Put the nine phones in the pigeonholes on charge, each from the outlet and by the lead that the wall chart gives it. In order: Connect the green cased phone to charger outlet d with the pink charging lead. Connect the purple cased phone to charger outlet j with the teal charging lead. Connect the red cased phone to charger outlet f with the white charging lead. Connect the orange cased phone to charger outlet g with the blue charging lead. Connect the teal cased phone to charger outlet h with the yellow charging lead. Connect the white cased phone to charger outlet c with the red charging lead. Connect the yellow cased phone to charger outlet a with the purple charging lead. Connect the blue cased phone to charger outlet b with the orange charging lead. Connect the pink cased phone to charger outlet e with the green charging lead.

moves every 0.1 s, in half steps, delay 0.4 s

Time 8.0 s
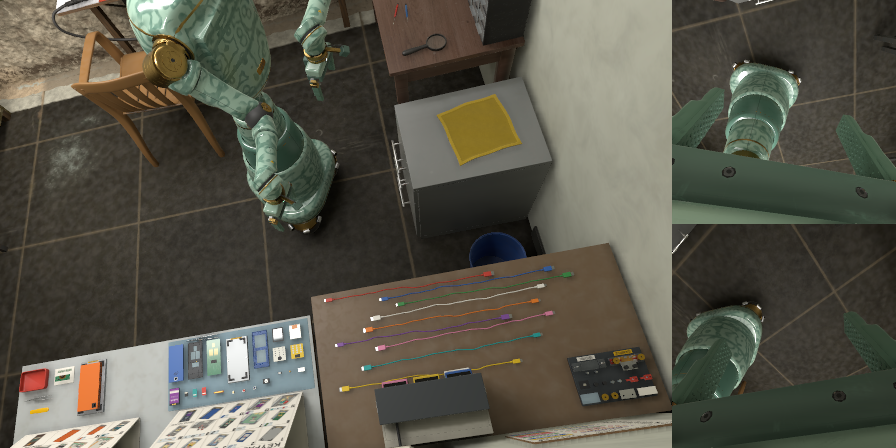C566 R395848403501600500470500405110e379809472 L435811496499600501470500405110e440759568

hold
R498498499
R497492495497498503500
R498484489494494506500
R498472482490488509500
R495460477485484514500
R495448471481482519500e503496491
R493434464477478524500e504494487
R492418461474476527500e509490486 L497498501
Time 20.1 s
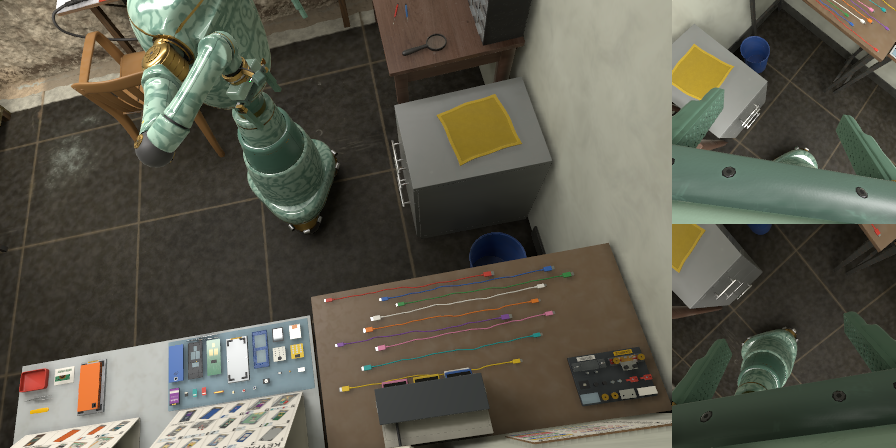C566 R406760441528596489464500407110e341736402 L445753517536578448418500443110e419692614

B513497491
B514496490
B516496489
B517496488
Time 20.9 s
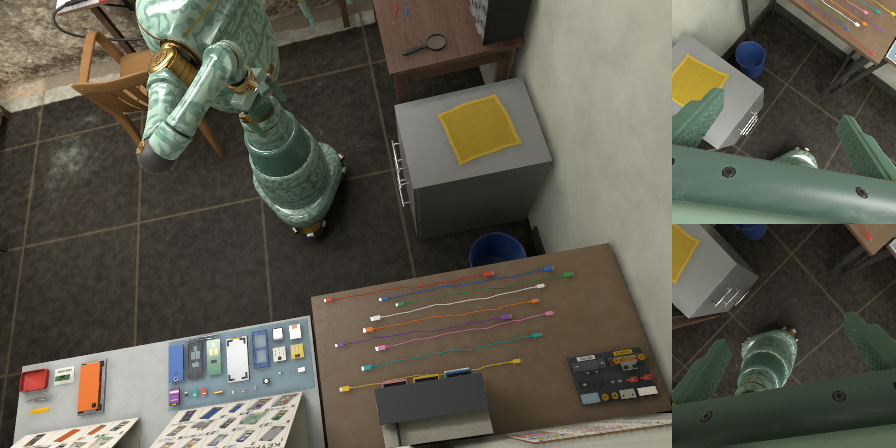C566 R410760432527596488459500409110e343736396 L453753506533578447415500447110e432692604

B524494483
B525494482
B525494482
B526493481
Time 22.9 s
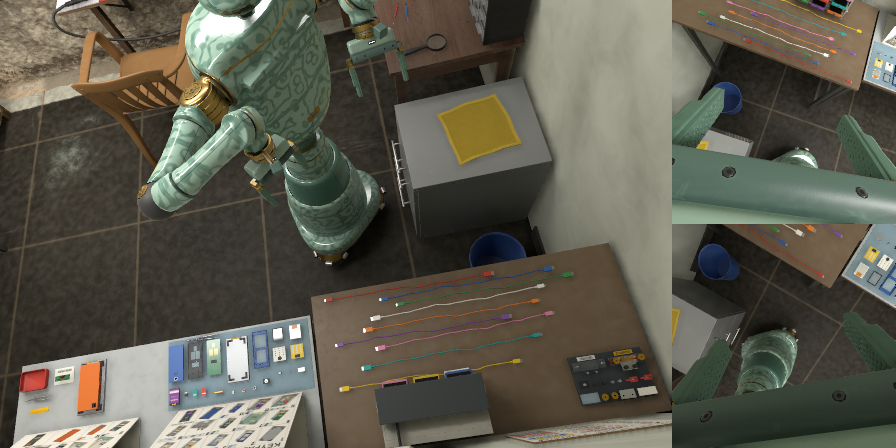C566 R422760378522596480434500425110e348736363 L485753436516578439403500475110e495692534

B533492477
B533492477
B532492477
B531492477
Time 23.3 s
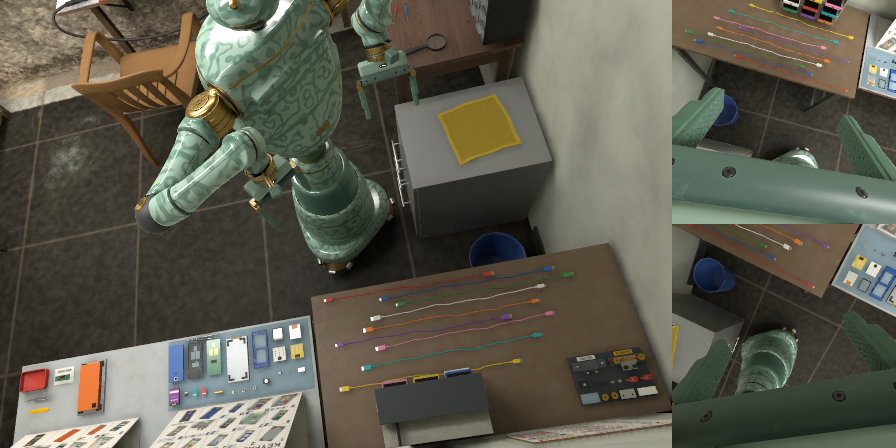C566 R423760364521596479429500430110e347736355 L490753417511578438402500482110e507692515

B531492478
B531492478
B530492478
B530492479
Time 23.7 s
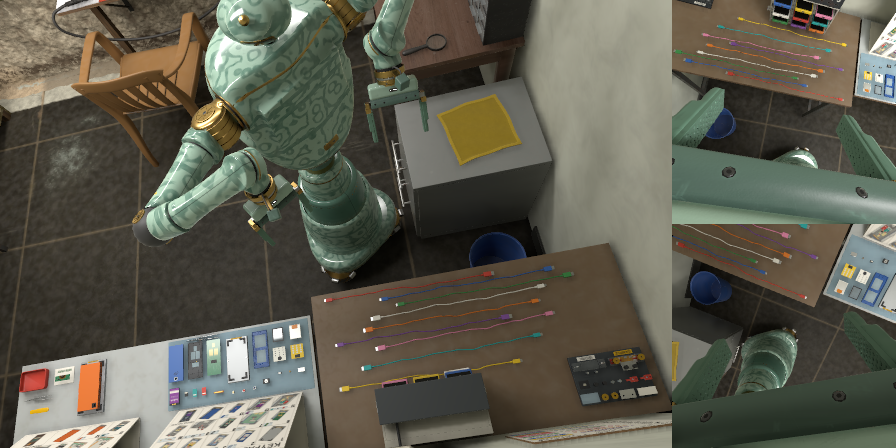C566 R423761351519596478424500435110e347736347 L493753399507578438401500489110e517692496

B529493479
B527493480
B527493481
L499498502 B526494482
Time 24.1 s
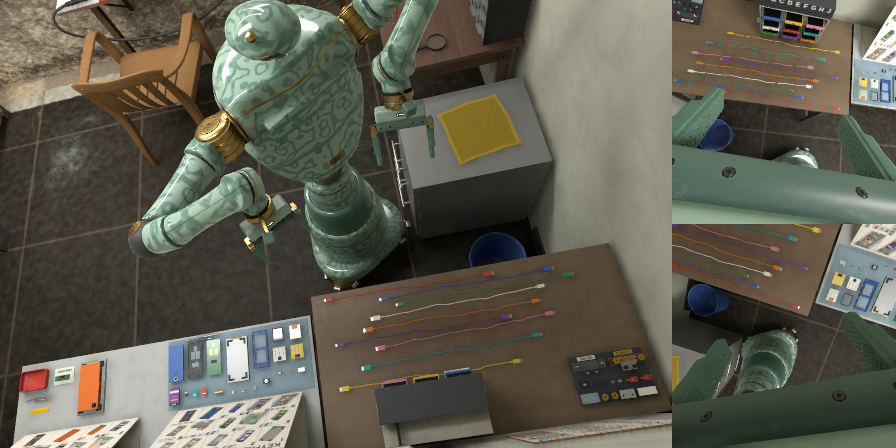C566 R422760338518596476420500440110e345736340 L495753382503578437400500495110e525692477

B525494482
B524494483
B523494484
B521495484
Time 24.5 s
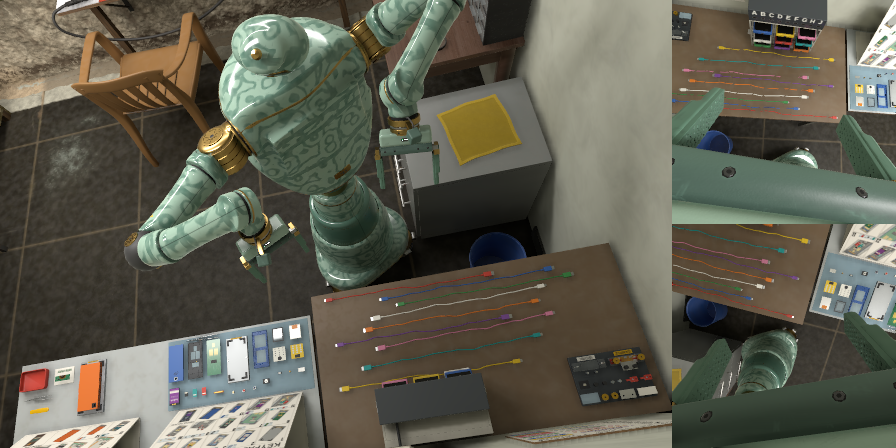C566 R420760327516596475416500445110e344736333 L495753367499578437400500501110e531692460

B520495485
B519495486
B518496487
B516496489
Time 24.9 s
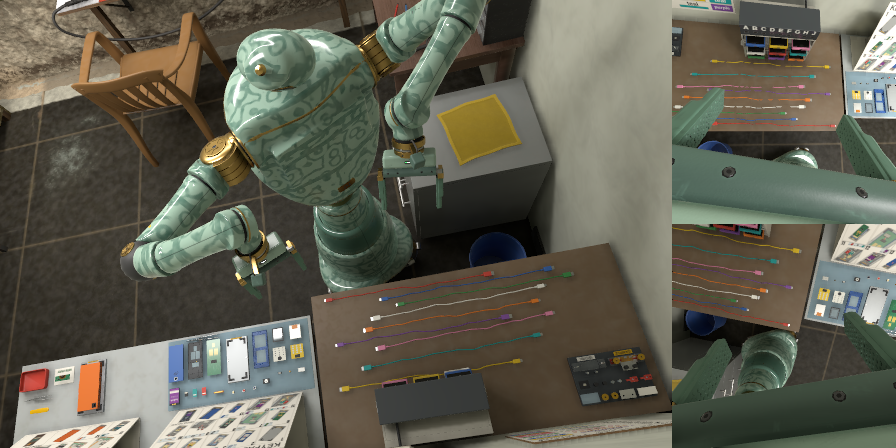C566 R418760318515596475414500450110e342736328 L495753353496578437400500506110e536692445

B515496490
B514497490
B512497491
B510497492
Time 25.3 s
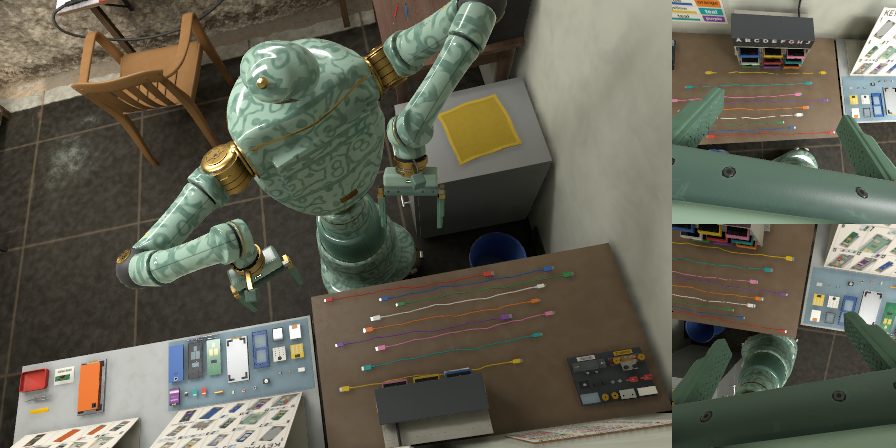C566 R416761311514596474412500453110e341736324 L495753342493578438401500511110e539692433

B509498494
B508499495
B506499496
B504499497
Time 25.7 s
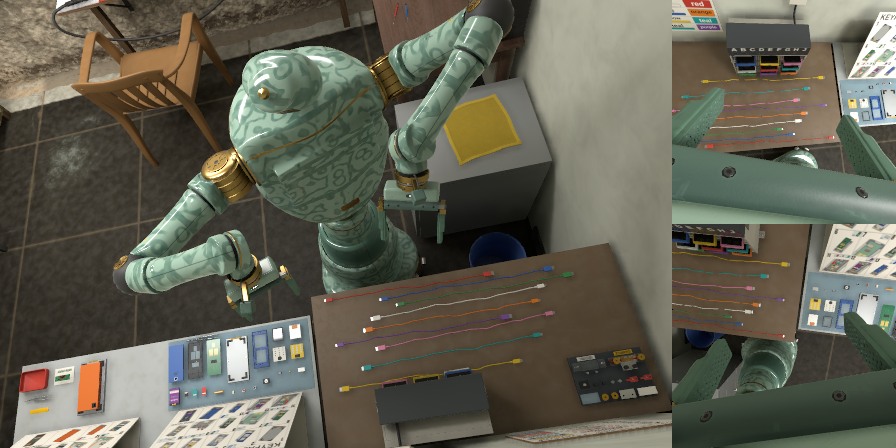C566 R414760305513596474410500456110e340736321 L494753335492578438401500513110e540692425

B503499498
hold
hold
hold
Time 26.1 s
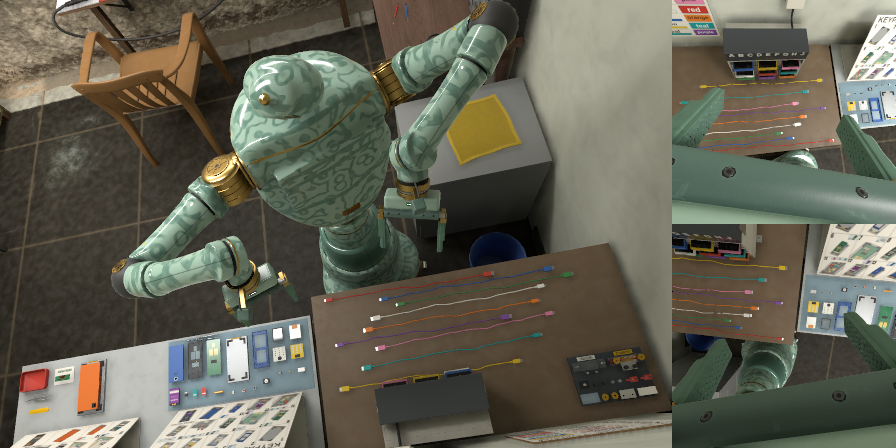C566 R414760303513596473410500457110e339736320 L494753331491578438401500515110e541692421

hold
R500504500 L500504500e505508497
R500512500e500510500 L500512500e511524493
R500522500e500520500 L500522500e515538492
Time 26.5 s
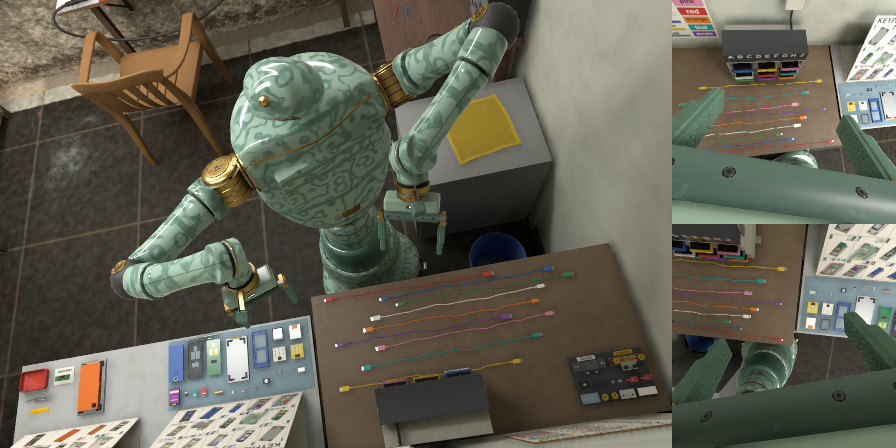C566 R413760302513596473410500457110e339736320 L494753331491578438401500515110e541692421

R500530500e501530498 L500530500e516548491
R500538500e501538498 L500538500e516554491
R500546500e499544497 L500546500e517558489
R500550500e499546497 L500550500e517558487
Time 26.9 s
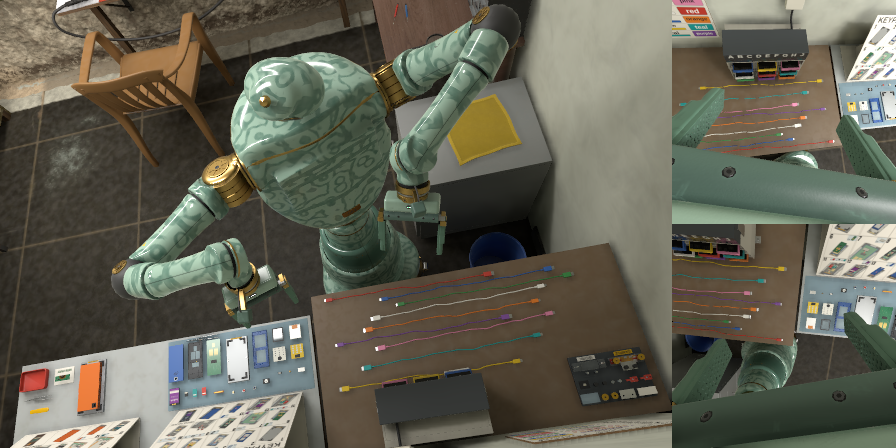C566 R413762302513596473410500457110e339739320 L494755331491578438401500515110e543697419

R500546500e499542497 L500546500e514554490
R500544500e499542496 L500544500e511552491
R499542502e501542496 L500544500e510550491
R499538502e502540494 L500540500e509548492
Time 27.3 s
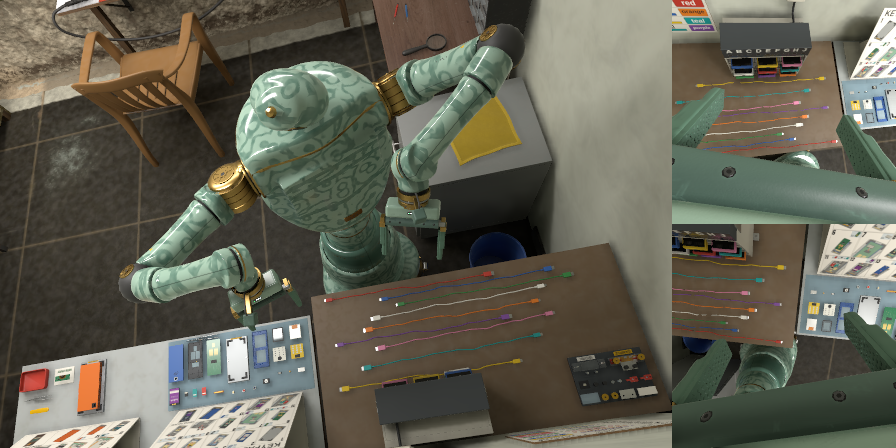C566 R413772302513596473410500457110e339748319 L494764331491578438401500515110e547709417

R500538500e502540494 L500538500e511548493
R500538500e502540494 L499538502e511548493
R500540500502500501500e502542494 L499540502e510548491
R499540502e502542494 L500540500e510548491
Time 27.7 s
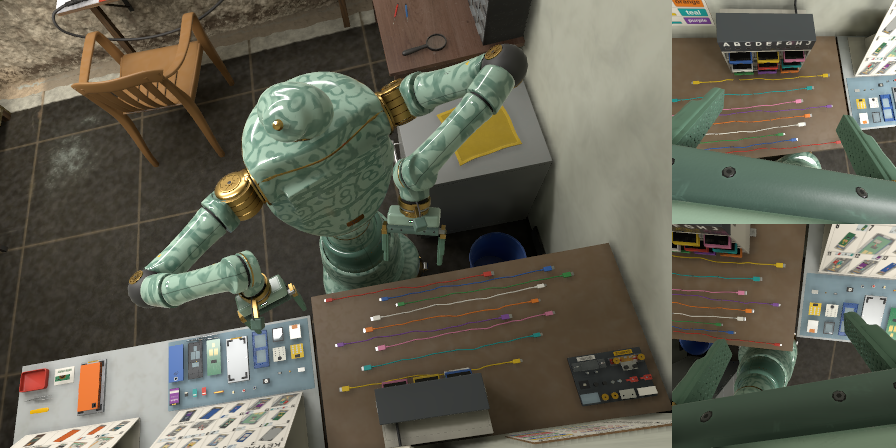C566 R413782302513596473410500457110e339757318 L494774330491578438401500515110e549720415

R500542500e502542494 L500542500e510548491
R500540500e502542494 L500540500e510548491
R499540502e500542494 L500540500e510548491
R499542502e500544494 L499542502502500501500e510550491
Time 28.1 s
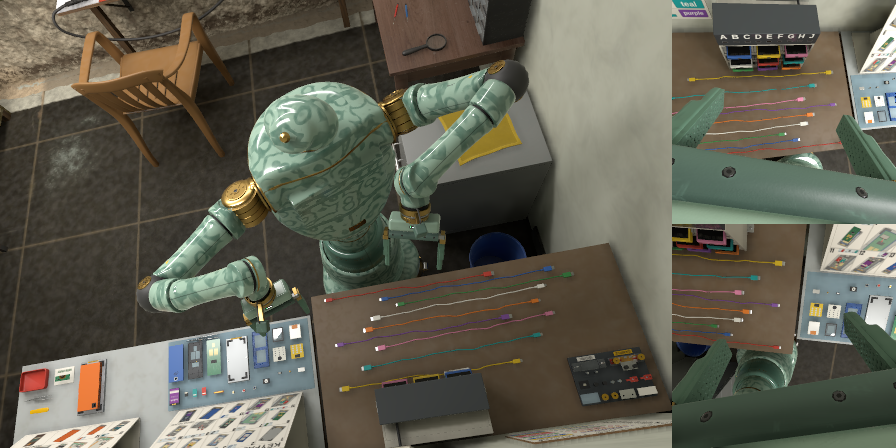C566 R413790302513596474410500457110e339766317 L494783330491578438401500515110e551730413

R500542500e503544492 L499540502e510550489
R500540500e503544492 L500540500e510548489
R500538500e503542492 L500538500e510546491
R499542502e501544492 L500542500e512550489
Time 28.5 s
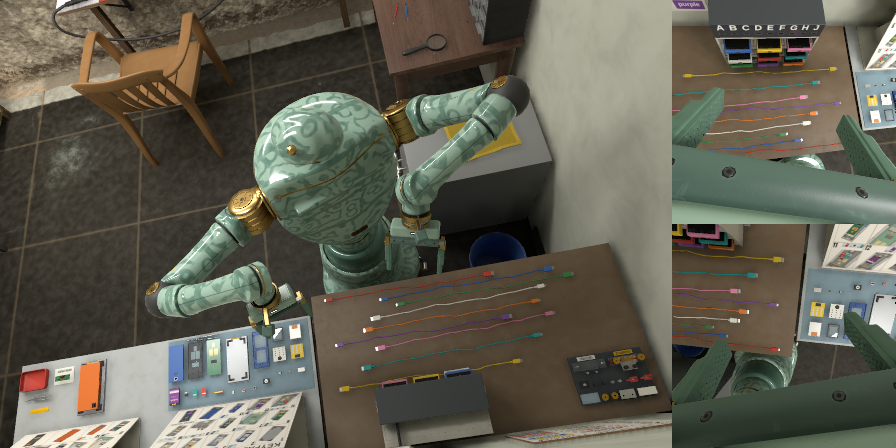C566 R413799302512596474410500457110e339776316 L494792330491578438401500515110e553741411

R499542502e501546492 L499542502e513554487
R499542502e503546492 L499542502e513554486
R499540502e503546492 L499542502e513552486
R499534502e503542491 L499536502498500499500e511550487
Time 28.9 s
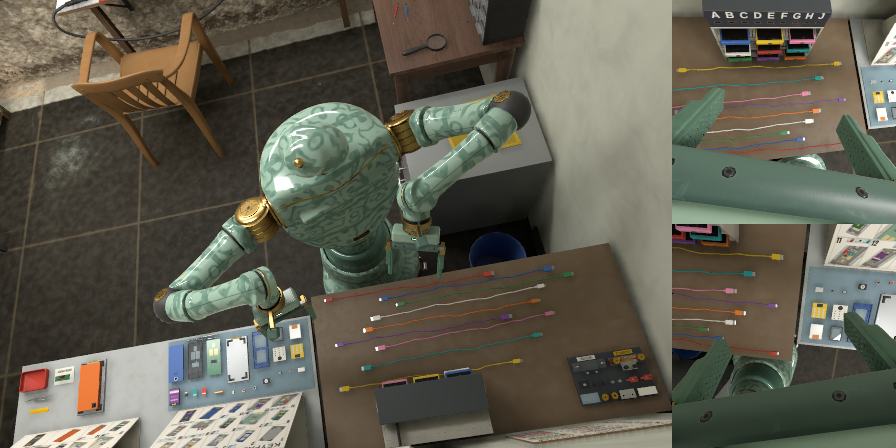C566 R413808302512596474410500457110e339785314 L494801330490578438401500515110e556752408

R499526502498500499500e505538491 L499526502e510546489
R499518502e503526492 L499516502e508534490
Le505518491
R499500504 L499500504
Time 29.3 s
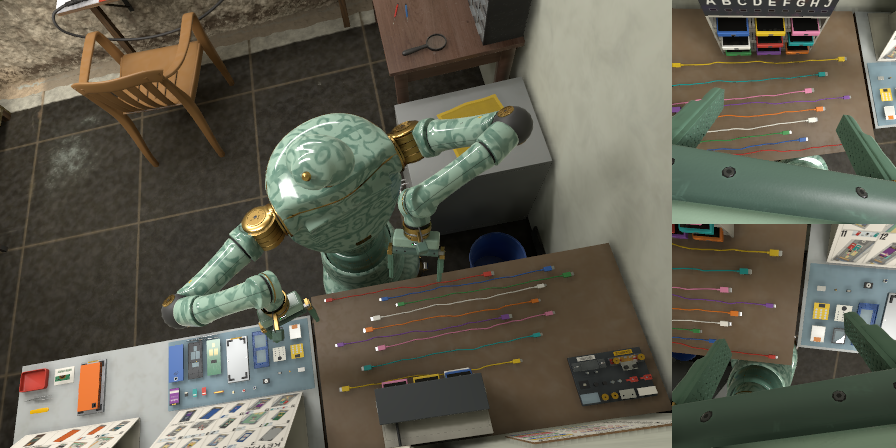C566 R413818302512596474410500457110e340795312 L494810330490578438401500515110e558763405

hold
hold
hold
R507508498500506500460 L513510498500494500460
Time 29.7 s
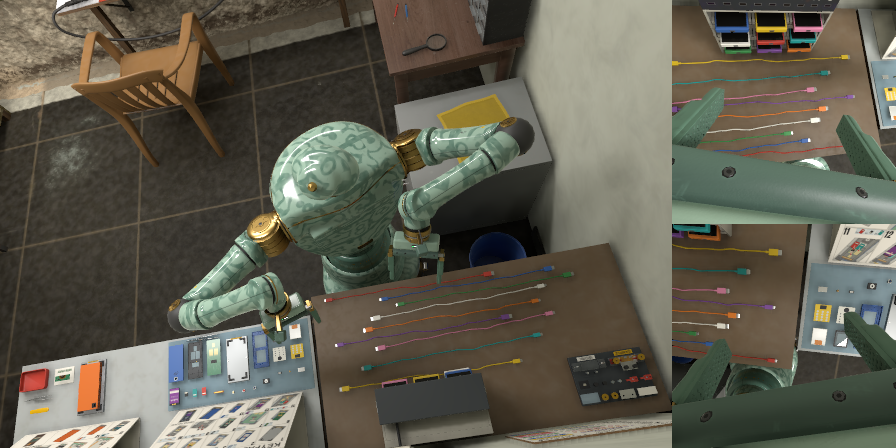C566 R413820302513595473410500457110e340798312 L494813331491578438401500515110e560767404

R513516498500514500460 L528518497500486500460
R524526498502526501460 L549530493500476500460
R531534496502534501460 L564542492500470500460
R534538494502536501460 L575548492500466500475
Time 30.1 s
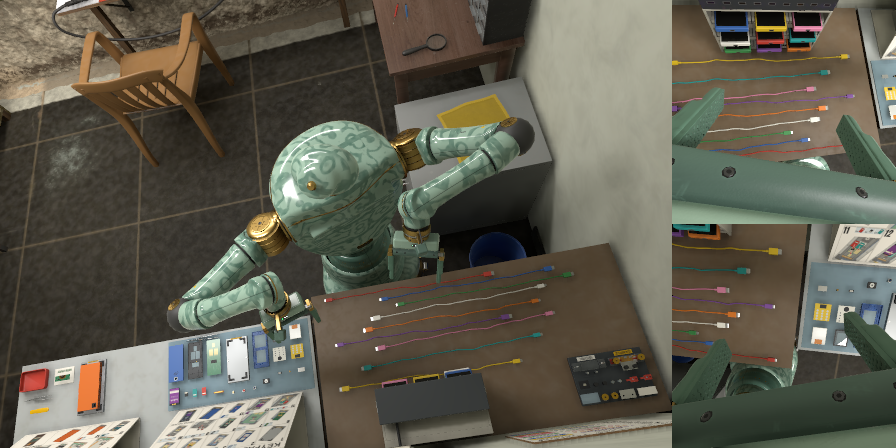C566 R413821302513595473409500458110e341798311 L494813331491578438401500515105e560768404

R535540497502538501500 L579548491498462499500
R535540497502538501500 L577548490498462499500
R535542495502538501500 L578550493500462500500
R535540495503540499500 L578550493500462500500
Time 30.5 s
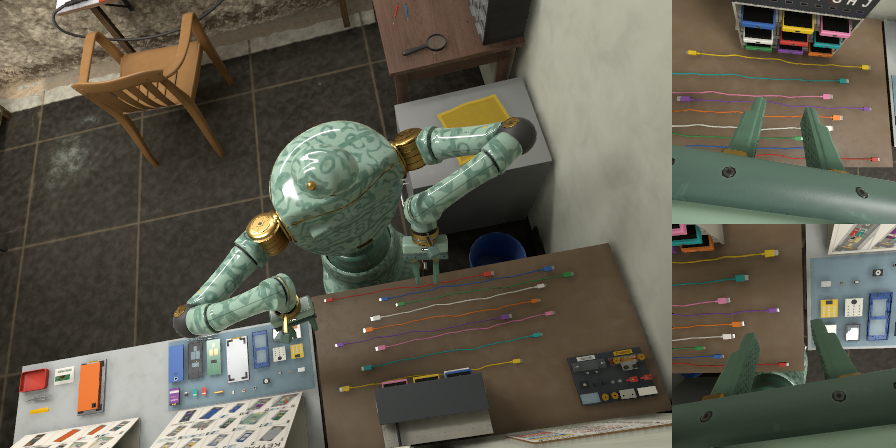C566 R419827301506596472403500477025e349798305 L505821329502578437400500496025e563771406

R537540498503540499500 L579550491498462499500
R534540499501538498500e544506481 L579548491498462499500
R535540497501538498500e548502484 L578548493500462500500
R535538497500538500500e549502485 L577548492500462500500
